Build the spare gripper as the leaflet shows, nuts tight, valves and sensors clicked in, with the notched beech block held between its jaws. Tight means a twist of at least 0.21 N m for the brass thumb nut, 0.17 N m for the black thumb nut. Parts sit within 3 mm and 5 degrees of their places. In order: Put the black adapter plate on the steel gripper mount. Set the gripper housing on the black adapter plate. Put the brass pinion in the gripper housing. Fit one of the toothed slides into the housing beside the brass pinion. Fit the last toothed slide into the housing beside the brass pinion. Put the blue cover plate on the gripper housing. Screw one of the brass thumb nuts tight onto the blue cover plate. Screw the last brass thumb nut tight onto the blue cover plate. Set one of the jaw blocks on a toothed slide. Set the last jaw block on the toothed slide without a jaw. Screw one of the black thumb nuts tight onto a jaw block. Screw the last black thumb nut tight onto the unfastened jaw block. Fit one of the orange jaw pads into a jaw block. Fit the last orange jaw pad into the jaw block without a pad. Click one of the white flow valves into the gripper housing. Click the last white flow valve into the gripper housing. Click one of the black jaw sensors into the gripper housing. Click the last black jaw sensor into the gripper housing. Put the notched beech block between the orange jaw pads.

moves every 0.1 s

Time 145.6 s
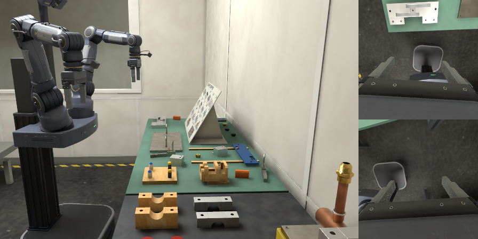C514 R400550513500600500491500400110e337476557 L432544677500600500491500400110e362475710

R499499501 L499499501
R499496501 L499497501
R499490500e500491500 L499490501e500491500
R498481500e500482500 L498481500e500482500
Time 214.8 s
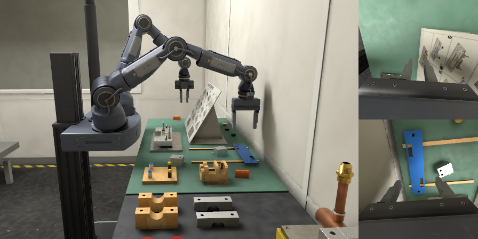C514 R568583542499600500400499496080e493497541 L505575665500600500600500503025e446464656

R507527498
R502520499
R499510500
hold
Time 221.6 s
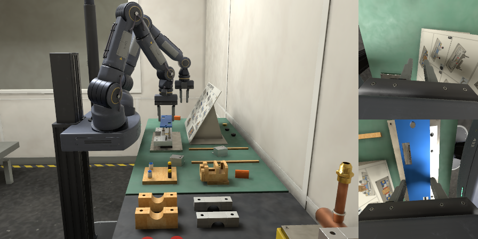C514 R481584589500600500400500497055e445463558 L505575666500600500600500503025e447464656

R499502502
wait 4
R500499499
hold
hold
R499499499
hold
R499500499
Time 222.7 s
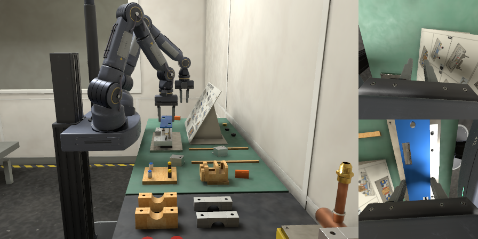C514 R481585589500600500400500497055e446463559 L505575666500600500600500503025e447464656

R499501499
R498502499501499500500
R498503499
R499504499
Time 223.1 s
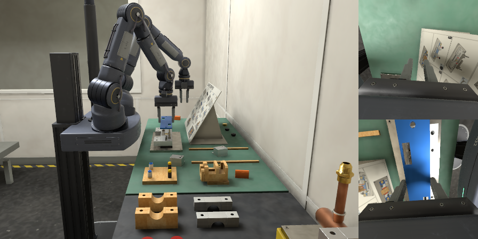C514 R481586589500600501400500496055e446464560 L505575666500600500600500503025e447464656

R499504499
R499504500
R499504499
R499505499
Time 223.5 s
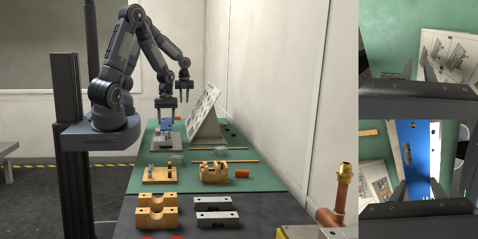C514 R481588589500600500400500496055e448464561 L505575666500600500600500503025e447464656

R499505499
R499505500
R499504499
R499504499
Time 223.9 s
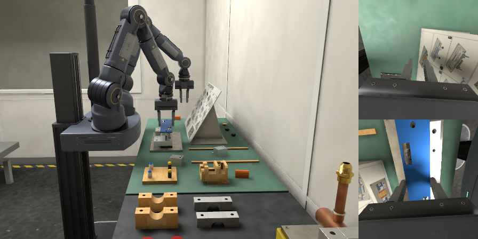C514 R481591589500600500400500496055e449466563 L505575666500600500600500503025e447464656

R499504499
R499505500
R499505499
R499504499
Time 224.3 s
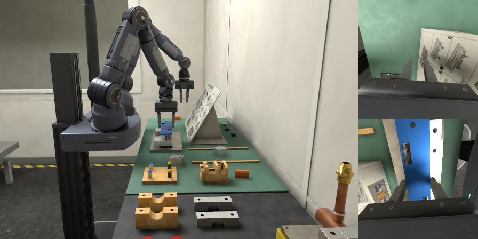C514 R481593589500600500400500496055e451467564 L505575666500600500600500503025e447464656

R499504499
R500504500
R499505499
R499505500500500500500
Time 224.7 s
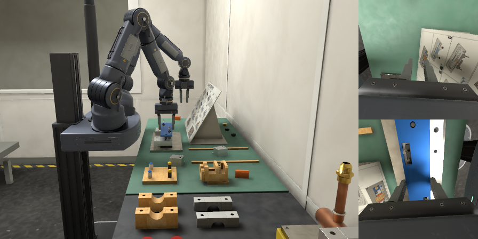C514 R481595589500600500400500496055e452468566 L505575666500600500600500503025e447464656

R499504500
R500504500
R499504500
R499505500
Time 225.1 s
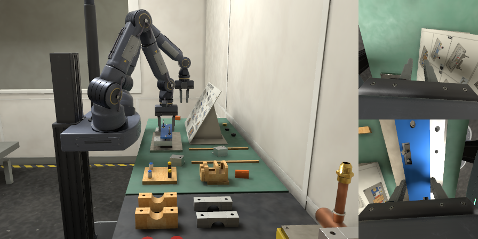C514 R481598589500600500400500496055e453469567 L505575666500600500600500503025e447464656

R499505500
R499505500
R499499499
hold
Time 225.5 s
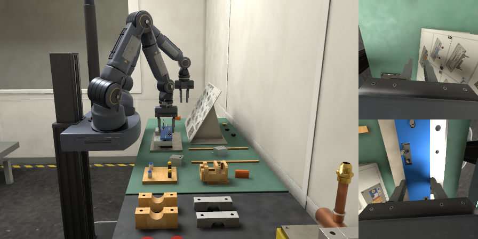C514 R481599589500600499400500496056e454470568 L505575666500600500600500503025e447464656

hold
hold
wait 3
R499499500
R499500501
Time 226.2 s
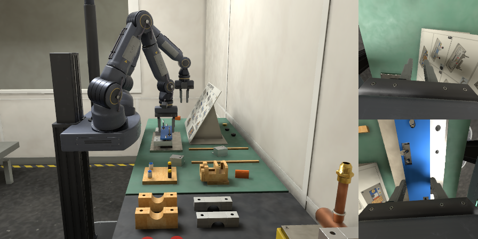C514 R481599589500600500400500496055e454470568 L505575666500600500600500503025e447464656

hold
R499500500
R499500500
R499500499
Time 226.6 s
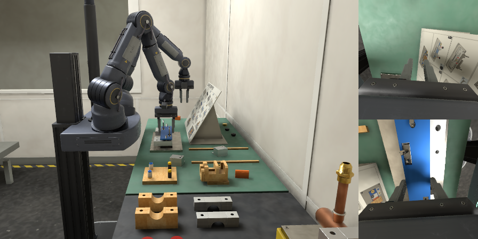C514 R481599589500600500400500496055e454470568 L505575666500600500600500503025e447464656

hold
R500500499
hold
R500500500
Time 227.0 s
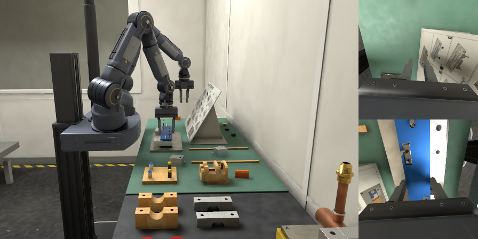C514 R481600589500600500400500496055e455470568 L505575666500600500600500503025e447464656

R500500501
R499501501
hold
R499500500
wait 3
R498501500
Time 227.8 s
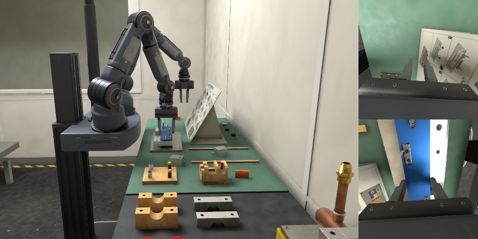C514 R481600589500600500400500496055e455470568 L505575666500600500600500503025e447464656

R498502500
R498502500499500500500
hold
hold
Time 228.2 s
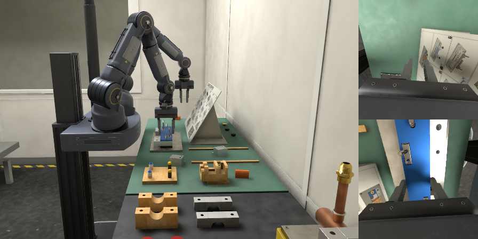C514 R481600589500600500400500496055e455471569 L505575666500600500600500503025e447464656

R499499500500500500500
hold
hold
hold
R499499499
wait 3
R499499499500500500514
R499499500500500500512
hold
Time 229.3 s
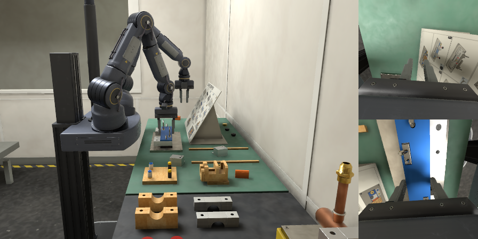C514 R481600589500600500400500496055e455471569 L505575666500600500600500503025e447464656

hold
R499500499
hold
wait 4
R499492499 L499488499
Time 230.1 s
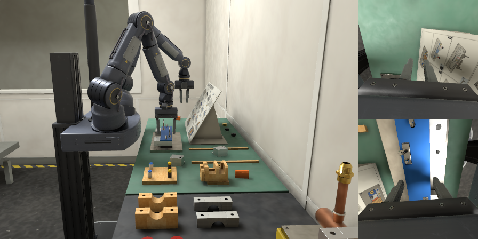C514 R481600589500600500400500496067e455471569 L505575666500600500600500503025e447464656

R499483500 L499475499
R499472500 L499459499
R499466499 L499449499
R499465499 L499443499
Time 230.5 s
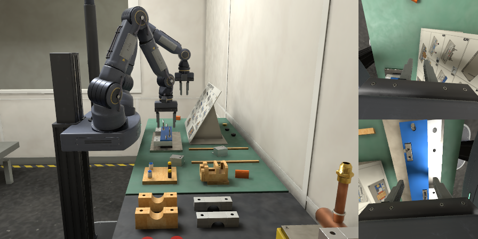C514 R481591590500600500400500496067e449465563 L505560666500600500600500503025e437461658

R499470499 L499444499
R499478499 L499451499
R499483499 L500458499
R499491499 L499470498
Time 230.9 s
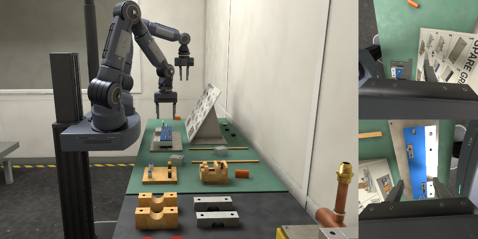C514 R481581589500600500400500496067e443462557 L505540666500600500600500503025e429460660

L499479499
R500500500 L499489499
hold
hold
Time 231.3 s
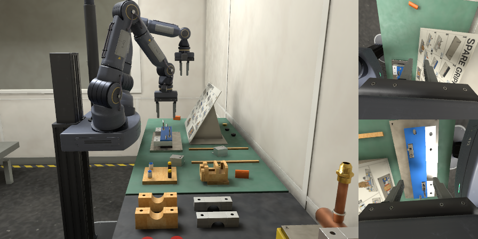C514 R481580590500600500400500496067e442462557 L505535666500600500600500503025e428460661

hold
hold
hold
L499499498
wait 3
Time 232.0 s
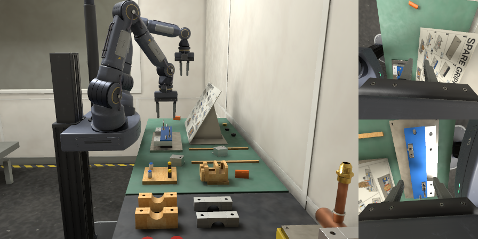C514 R481580590500600500400500496067e442462557 L505535665500600500600500503025e428460660

B500501499
B500505493
B501514480
B502524464
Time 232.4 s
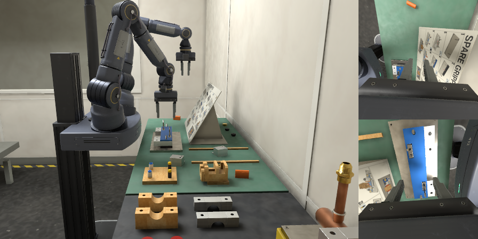C514 R481580590500600500400500500067e442462558 L507534664500600500600500500025e430460662

B503534450
B503541439
B504547431
B505551424
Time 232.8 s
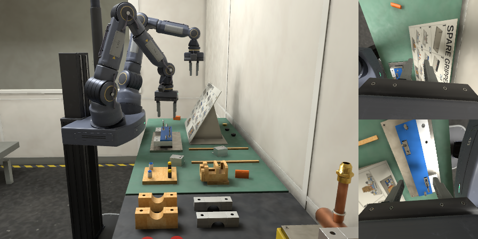C514 R482580593500600500402500518067e438462568 L521534662500600500598500482025e443460673

B506553421
B506552423
B505548429
B504544435
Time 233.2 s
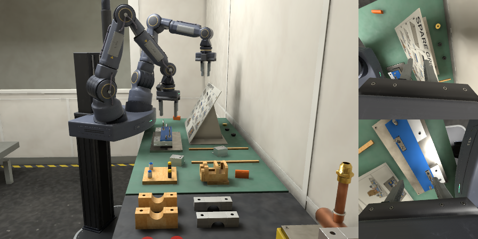C514 R484580598500600500408500538067e435462582 L537535657500600500592500462025e463460683

B503537445
B502529458
B501518473
hold
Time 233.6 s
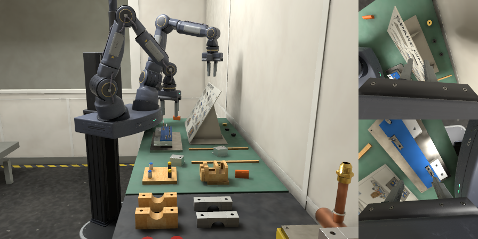C514 R485580600500600500412500548067e435462590 L544535653500600500588500452025e475460687

hold
hold
hold
hold
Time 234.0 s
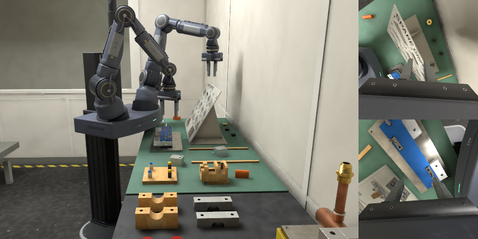C514 R485580599500600500412500548067e435462591 L544535652500600500588500452025e475460687

hold
hold
hold
R504501490500494500485
R511503478500486500500
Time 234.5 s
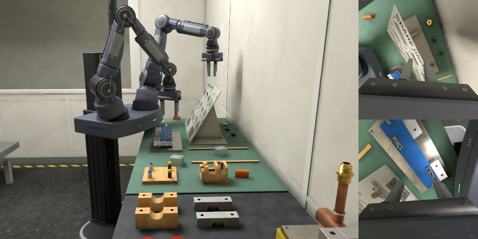C514 R485580598500600500411500545067e435462590 L544534652500600500588500452025e475460687

R519505464500477500500
R524507454500471500500
R527508447500466500500
R528509444500464499500
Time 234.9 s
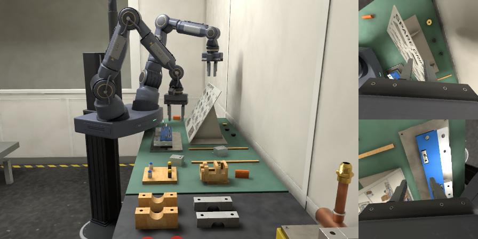C514 R495583581499600500400499509052e443465578 L544535652500600500588500452025e475460687

R529508443500463499500
R530508443500463499500
R530508443500463500500
R530509443500463500500
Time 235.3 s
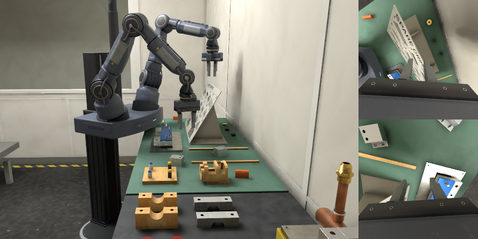C514 R506586561500600501407500464052e451473562 L544535652500600500588500452025e475460687

R530509444499464499500
R530508444499464499500
R529508445500464499500
R530509444500463500500
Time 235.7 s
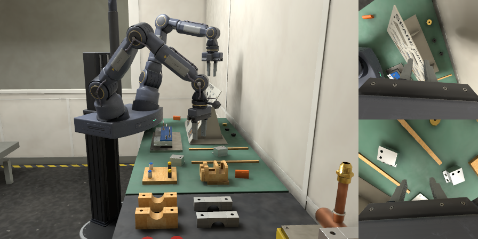C514 R520590534500600500442500419052e458486547 L544534652500600500588500452025e475460688

R528508447500465499500
R528507449499467499500
R523506456499471499500
R520506464500476500500
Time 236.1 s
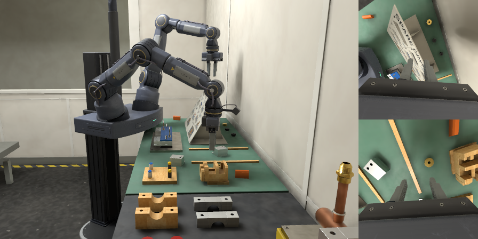C514 R532594514500600500484500401052e464503537 L544534652500600500588500452025e475460688

R514504474500482499500
R510502482499488499500
R505500492499494499500
hold
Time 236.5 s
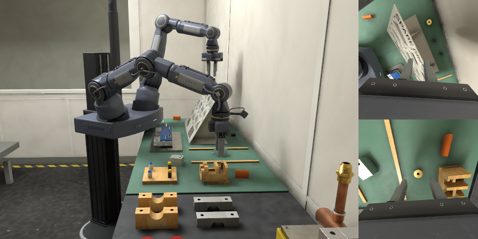C514 R536595505500600500503500400052e467512535 L544534652500600500588500452025e475460688

R499499500
hold
hold
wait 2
R499499502
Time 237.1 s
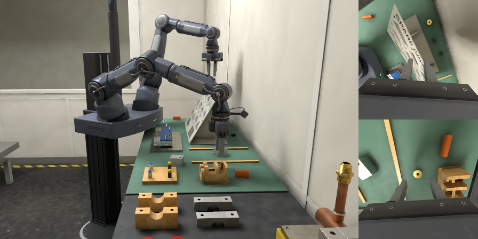C514 R536595505500600500503500400052e467512535 L544534652500600500588500452025e475460688

hold
hold
hold
R499511501
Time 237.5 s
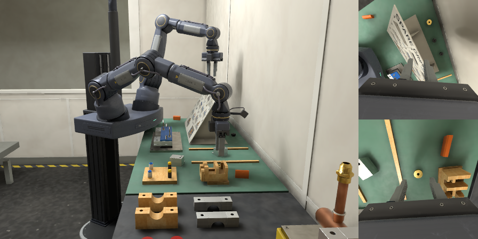C514 R536595505500600500503500400052e467512535 L544534652500600500588500452025e475460688

R499522501
R498531500
R499530500500499500500
R499526501
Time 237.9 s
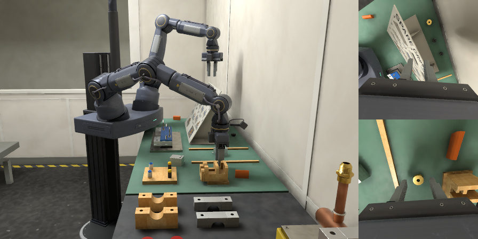C514 R536606506500600500504500400052e469518534 L544534652500600500588500452025e475460688

R499519501
R499509500
hold
R499499500
hold
R499499500500500500460
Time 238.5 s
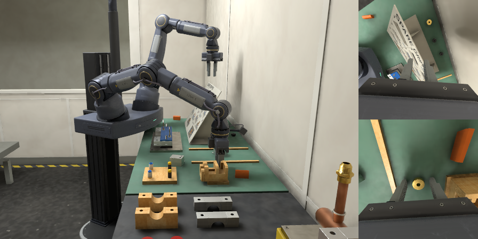C514 R536611506500600500504500400052e470521534 L544534652500600500588500452025e475460688

R499499500500500500460
R499499500500500500460
hold
R499499501500500500460
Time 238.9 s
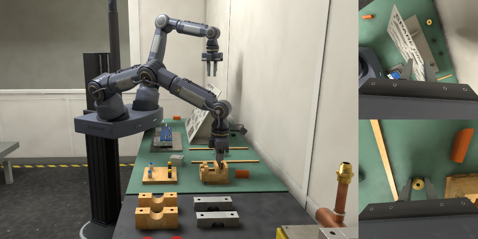C514 R536611505500600500504500400027e470521534 L544534652500600500588500452025e475460688

R499499501500500500472
hold
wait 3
R498489501
R496478503500499500500
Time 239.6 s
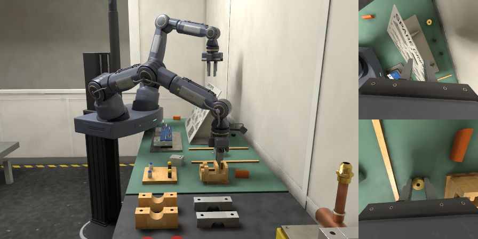C514 R536610506500600500504500400026e470520534 L544535652500600500588500452025e475460688

R491471509500494500500
R484473517500487500500
R473478528500477500500
R463484539500469500500
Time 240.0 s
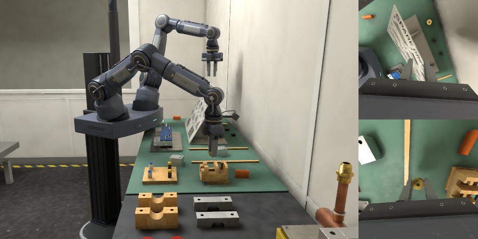C514 R530600512500600500522500402026e463506534 L544535652500600500588500452025e475460688

R456487546500465500500
R455488547500464500500
R455488547501463501500e468468502
R455488546501463501500e469473502
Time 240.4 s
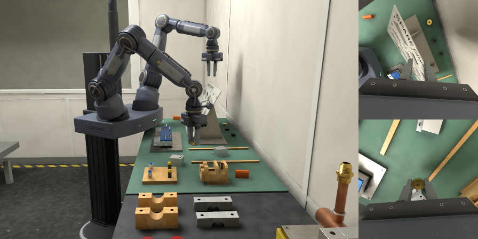C514 R512595531501600500567499426026e450488536 L544534652500600500588500452025e475460688

R455488546500463501500
R455488547500463500500
R456489546500464500500
R458490543501467501500
